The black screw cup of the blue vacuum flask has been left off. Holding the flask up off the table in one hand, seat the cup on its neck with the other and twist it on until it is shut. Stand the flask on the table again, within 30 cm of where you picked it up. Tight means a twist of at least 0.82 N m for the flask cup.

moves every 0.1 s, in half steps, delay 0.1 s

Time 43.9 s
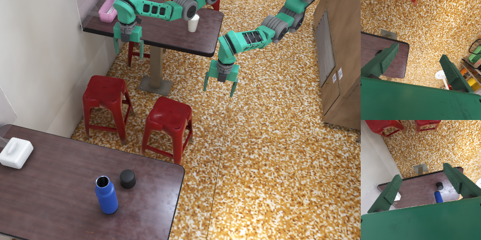C552 R460727521500600500597500477104e522700584 L559730472500600500597500477104e621692539

hold
B502496506
B509486520
B518474538
B525465552
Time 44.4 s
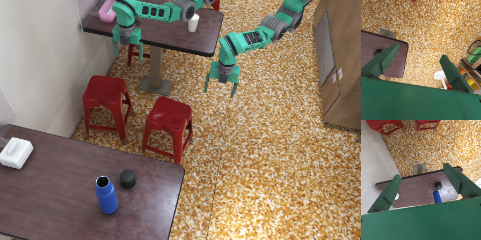C552 R459728515500600500598500481104e519700581 L560730470500600500598500481104e619692539

B527461558
B527461557
B523467549
B516477534
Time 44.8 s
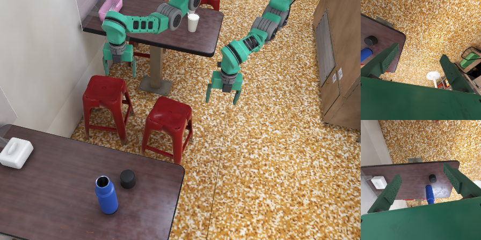C552 R454727484500600500600500498104e503700561 L561729457500600500600500498104e609692535

B507490516
hold
hold
hold
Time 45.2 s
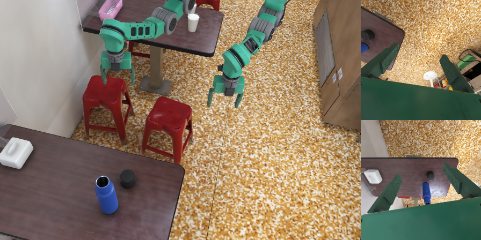C552 R454727477500600500600500503104e498700552 L562730454500600500600500503104e605692534

hold
hold
hold
R500504500 L500504500
R500512500e500512500 L500512500e500512500
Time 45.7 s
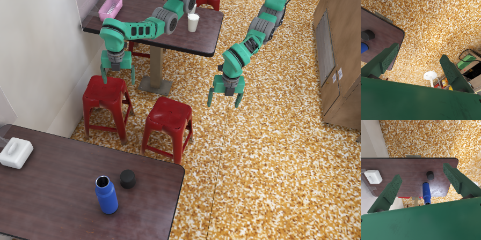C552 R454727477500600500600500503104e498700552 L562730454500600500600500503104e605692534

R500522500e500524500 L500524500e500524500
R500532500e500532500 L500534500e500534500
R500540500e500540500 L500540500e500538500
R500550500e500548500 L500548500e501546502
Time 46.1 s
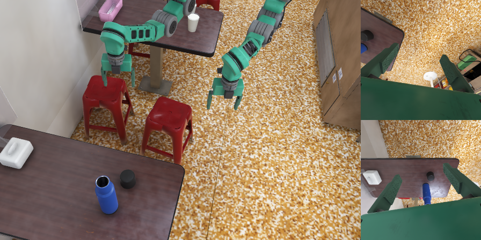C552 R454732477500600500600500503104e498704552 L562734453500600500600500503104e605697534

R500554500e500552500 L500554500e501552502
R500552500e500550500 L500552500e500550500
R500544500e500546500 L500544500e500546500
R500546500e500546500 L500544500e500546500
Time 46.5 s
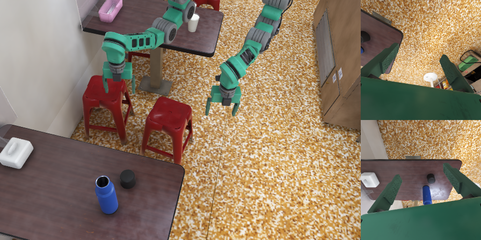C552 R454742477500600500600500503104e498715552 L562745453500600500600500503104e605707534

R500546500e500546500 L500544500e500546500
R500548500e500546500 L500548500e500546500
R500542500e500542500 L500542500e500544500
R500542500e500542500 L500542500e500544500
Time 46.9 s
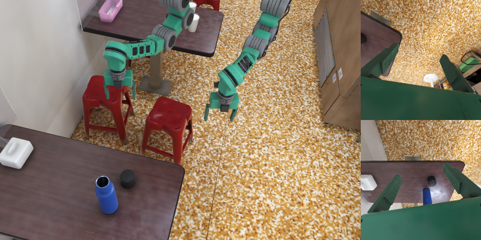C552 R454752477500600500600500503104e498724552 L562754454500600500600500503104e605716534

R500544500e500546500 L500544500e500544500
R500546500e500548500 L500548500e500546500
R500546500e500546500 L500546500e500546500
R500544500e500544500 L500544500e500544500
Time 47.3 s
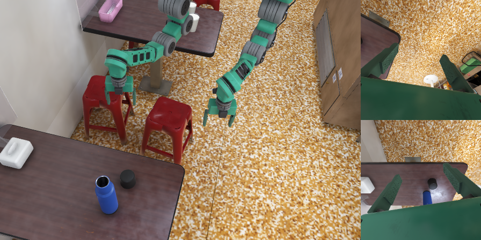C552 R454761477500600500600500503104e498734552 L562764454500600500600500503104e605726534

R500546500e500544500 L500544500e500544500
R500544500e500544500 L500544500e500544500
R500542500e500542500 L500542500e500544500
R500542500e500542500 L500542500e500542500
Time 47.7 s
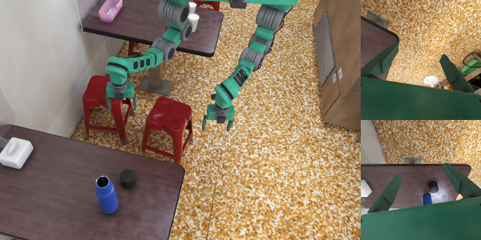C552 R454771477500600500600500503104e498743552 L562773454500600500600500503104e605735534

R500540500e500540500 L500540500e500540500
R500540500e500542500 L500542500e500540500
R500540500e500540500 L500540500e500542500
R500540500e500540500 L500540500e500542500
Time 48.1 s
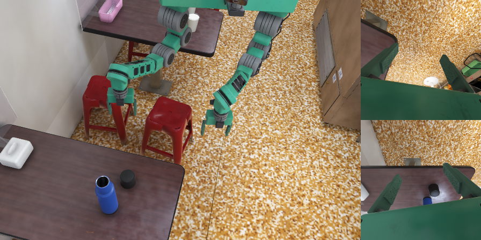C552 R454779477500600500600500503104e498752552 L562782453500600500600500503104e605744534

R500536500e500536500 L500536500e500538500
R500528500e499532498 L500530500e500532500
R500520500e498522499 L500520500e498524499
Re498512499 Le498512499
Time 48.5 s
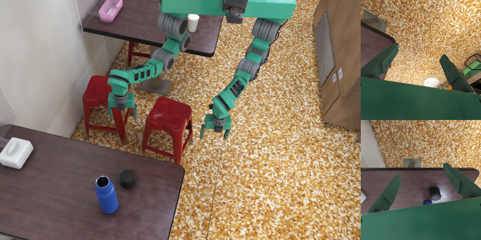C552 R454787477500600500600500503104e498759552 L562789454500600500600500503104e605752534

hold
hold
hold
R501504489500492500500 L523508494494506491500
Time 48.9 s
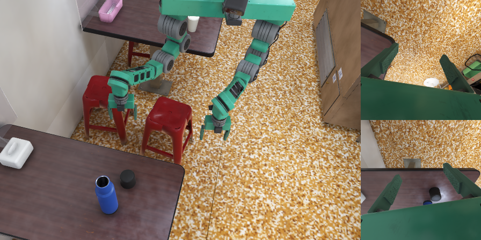C552 R454788477500600500600500503104e498761552 L562790453500600500600500503104e605753534

R504506476500482500500 L552516486489514480500
R507506465500472500500 L579522479484520469500
R509506456500466500500 L599524474482526461500
R511510448500460500500 L613524475482532453500
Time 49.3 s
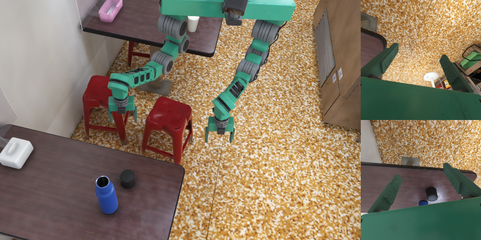C552 R455789472500600500599500514104e497761549 L571793451512599493599488495104e607755537

R512512443500456500500 L618522476485534448500
R511510439498454501500 L618516478490534445500
R511510439498454501500 L617514480493534442500
R511510439498454501500 L611510484499536440500
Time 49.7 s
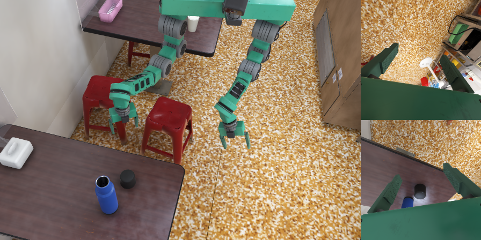C552 R457791461500600501590500544104e495760541 L595797446542588476585453475104e611760544

R512510441500454500500 L609508488503536441500
R513510439498454501500 L603504490508534442500
R513510439498454501500e496482460 L598502489510534442500e525534539
R511512439498454501500 L593500491514532443500
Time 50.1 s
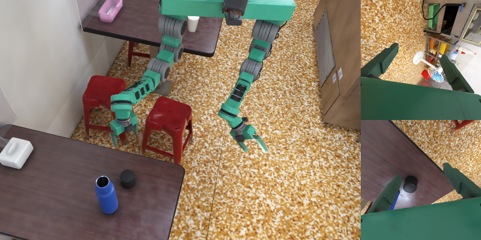C552 R460793448500600500570499571104e493758532 L618799444566565464550425456104e616766552

R511510439500454500500 L589500493518532442500
R511510439498454501500 L581498495518530442500
R511510439498452501500 L578500496522530443500
R512512441498452501500 L574500497525528444500
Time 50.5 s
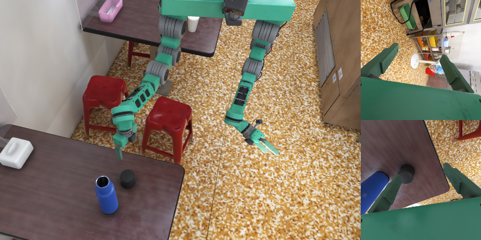C552 R462795435500600500543499590104e492753522 L637798442578540453505420440104e621771560

R512512441498454501500 L569498497525526444500
R506518445498456501500 L563502496527526445500
R504526453500456500500 L561504497529526445500
R499536465500458500500 L558504500532526446500
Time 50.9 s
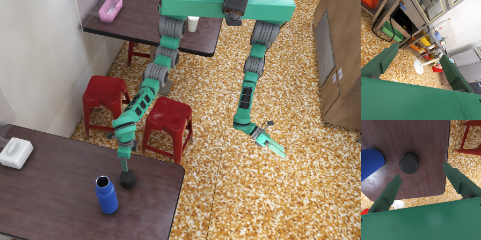C552 R465798423500600500510500599104e491748513 L651798442580518443463440429104e625773569

R497542472498462501500 L556506500532524446500
R494542479498466501500 L548506500531522451500
R494536483498470501500 L541510500530520455500
R495526487498476501500 L531508498522516465500
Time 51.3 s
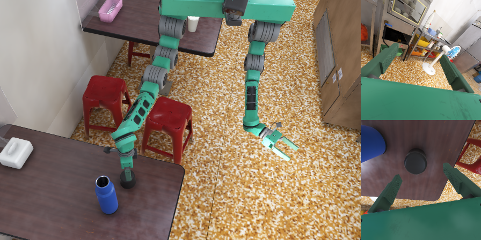C552 R464806417500600500482500598104e490747508 L663800441573504432434478428104e627774576

R496520491500484500500e498512492 L522506498516512475500e499492511
R497512495500492500500e498512494 Le499492504
Re499506496
L500500500500500500500
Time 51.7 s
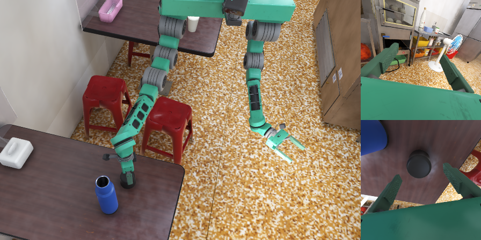C552 R464810415500600500469500595104e490748506 L668801441567500426426500433104e627773579

hold
hold
R499516496
R498536492
R498552492
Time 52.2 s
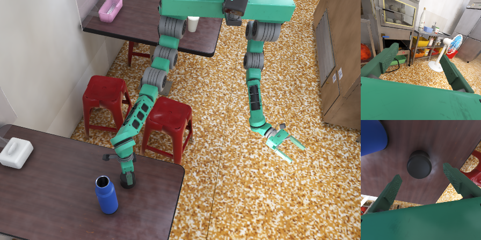C552 R463811415500600500469500595104e490748506 L668801441567500425425500433104e627773579

R497558497
R499556498
R500548500499500502460
R500536500498498501460
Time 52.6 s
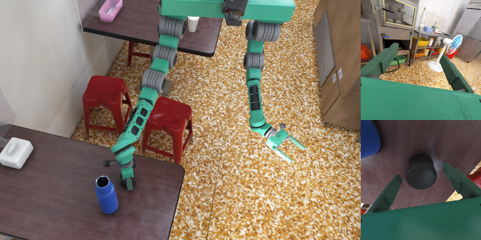C552 R463823414500600500470500595104e489750504 L668801441567500426426500433104e627773579

R500530500500500500460
R498516501500500500500
R499504498500500500460
R500498500500500500460
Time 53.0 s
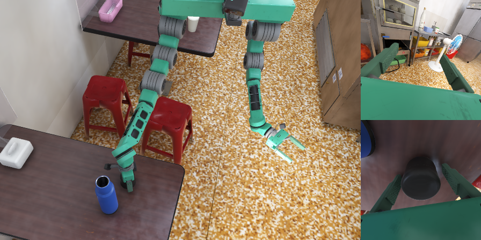C552 R463829414500600500469500595093e489752504 L668801441567500426426500433104e627773579

R500498500500500500460
R500500500500500500460
R500500500500500500490
R500500500500500500490
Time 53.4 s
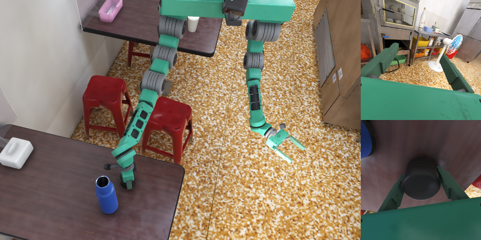C552 R463829414500600500469500595072e489752504 L668801441567500426426500433104e627773579

R500500500500500500490
hold
hold
R500478500500492500500
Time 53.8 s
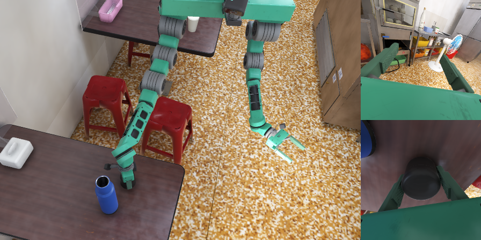C552 R463829414500600500469500595072e489752504 L668801441567500426426500433104e627773579

R502454501500484500500
R507430502500476500500
R516422506502472499500
R530412511500468500500
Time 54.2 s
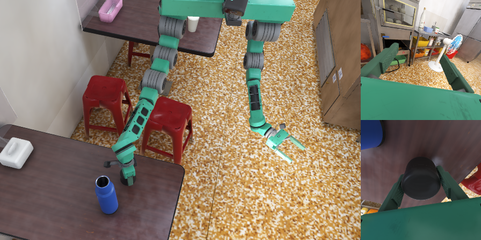C552 R464818414500600500457500590072e490751505 L668801441567500426426500433104e627773579

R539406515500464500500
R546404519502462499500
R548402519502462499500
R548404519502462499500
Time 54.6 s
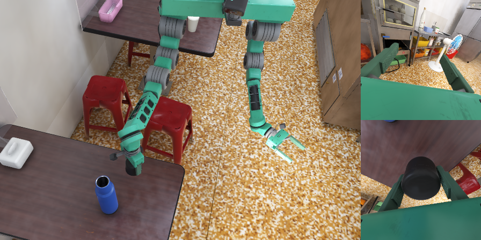C552 R472799417500600499436500576072e493748509 L668801441567500426426500433104e627773579

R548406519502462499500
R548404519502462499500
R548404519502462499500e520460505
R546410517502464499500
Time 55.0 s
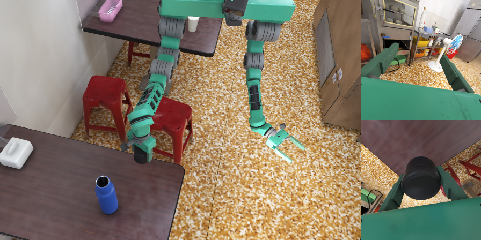C552 R482779421500600499417500556072e498740512 L668801441567500426426500433104e627773579

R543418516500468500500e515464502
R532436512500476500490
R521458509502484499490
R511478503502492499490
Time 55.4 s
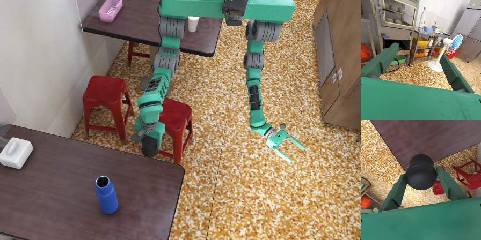C552 R489764424500600499408500538071e501733513 L668801441567500426426500433104e627773579

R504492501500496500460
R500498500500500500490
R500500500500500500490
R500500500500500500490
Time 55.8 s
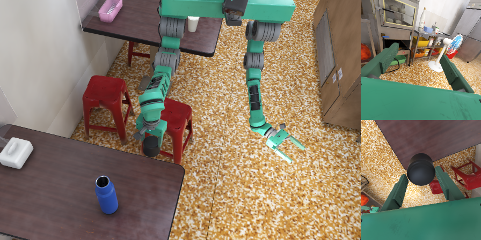C552 R490762425500600500407500536066e502731513 L668801441567500426426500433104e627773579

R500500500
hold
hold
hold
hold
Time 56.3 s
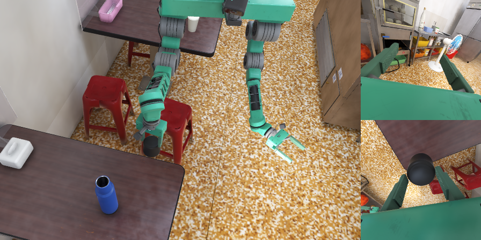C552 R491762425500600500407500536066e502731513 L668801441567500426426500433104e627773579

B500500498
B500500492
B500500484
B500500476
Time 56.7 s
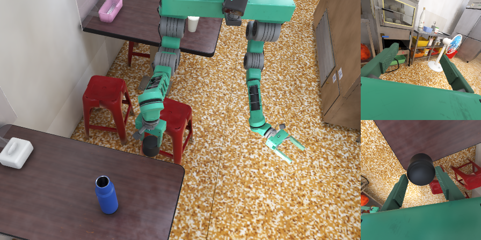C552 R489762425500600500407500536066e501731514 L667801440566500425425500434104e627773578

B500500469
B500500461
B500500453
B500500447
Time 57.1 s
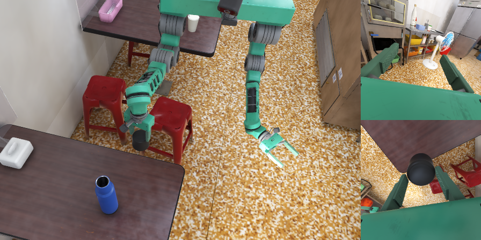C552 R476762433500600500411500545066e496731520 L654801432559500419419500441104e627773573

B500500440
B500500435
B500500430
B500500426
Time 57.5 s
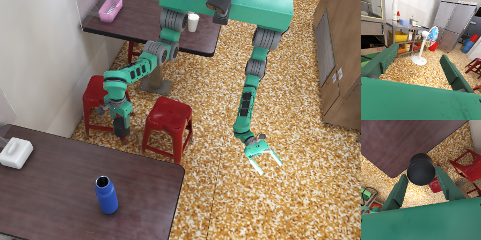C552 R453762452500600500420500560066e488731534 L628801419544500410410500456104e626773562

B500500423
B500500420
B500500420
B500500418
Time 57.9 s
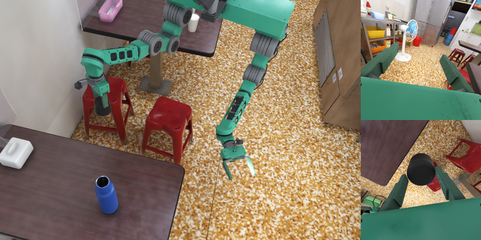C552 R428762482500600500436500577066e481731554 L590801409522500402402500478104e622773549

B500500417
B500500419
B500500420
B500500424
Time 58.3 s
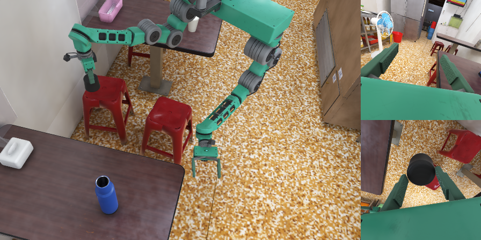C552 R409762520500600500458500591066e479731576 L549801408497500400400500503104e615773536

B500500427
B500499431
B500499435
B500500440
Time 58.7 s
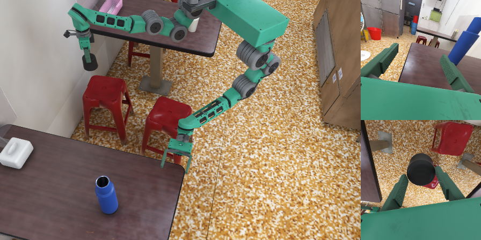C552 R402762556500600500479500598066e482731596 L512801417474500403403500526104e605773527

B500500447
B500500454
B500500461
B500500469
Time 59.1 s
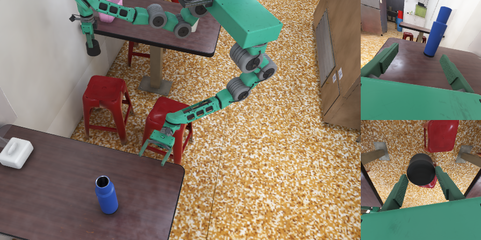C552 R401762585500600500495500600066e487731610 L487801428458500409409500542104e597773521

B500500477
B500500484
B500500492
hold
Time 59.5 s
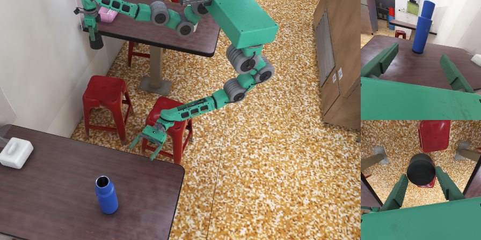C552 R403762597500600500503500600066e490731616 L476801435452500413413500548104e593773519

hold
hold
hold
L489502482
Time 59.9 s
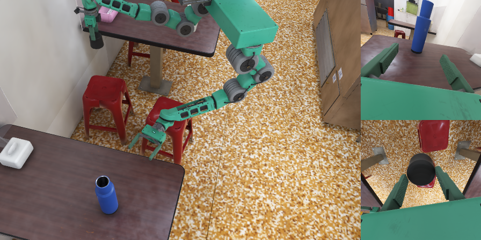C552 R403762598500600500503500600066e490731616 L476801435451500413413500549104e593773519

L477504458
L463506435
L455508423
L450510412
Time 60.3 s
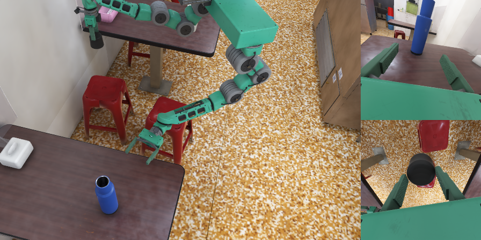C552 R403762598500600500503500600066e490731616 L472802428451500413413500549104e587775517

L450510410
L450510410
L451508414
L455506423
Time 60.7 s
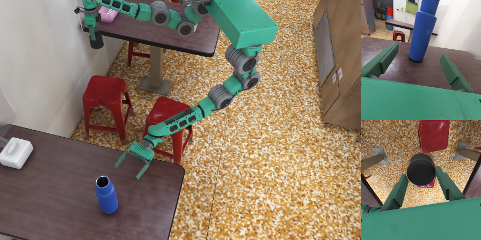C552 R403762598499600500503500600066e490731616 L461804409451500413413500549104e572777508

L460504432
L469502446
L477500460
L489502480
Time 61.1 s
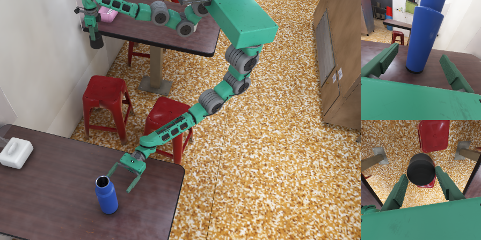C552 R403762598500600500503500600066e490731616 L453804394451500413413500549104e560776499

hold
hold
hold
hold
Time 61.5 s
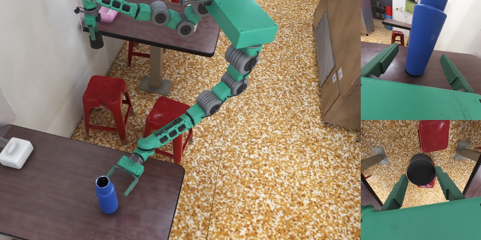C552 R403762598500600500503500600066e490731616 L452805392451500413413500549104e558775497

hold
L489500482
L478500462
L469496446
L468496440
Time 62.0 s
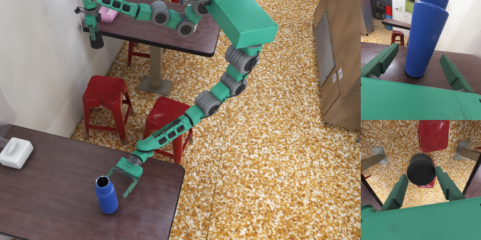C552 R403762598500600500503500600066e490731616 L450805388451500413413500549104e555774494

L469500446
L473502453500500500460
L478502462500500500460
L485500473500500500460
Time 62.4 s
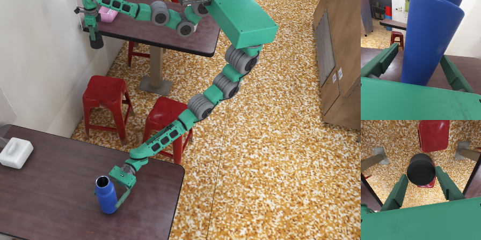C552 R403762598500600500503500600066e490731616 L444804377451500413413500549104e545770485

L492500486
hold
L501502502502500499460
L501500502502500499460
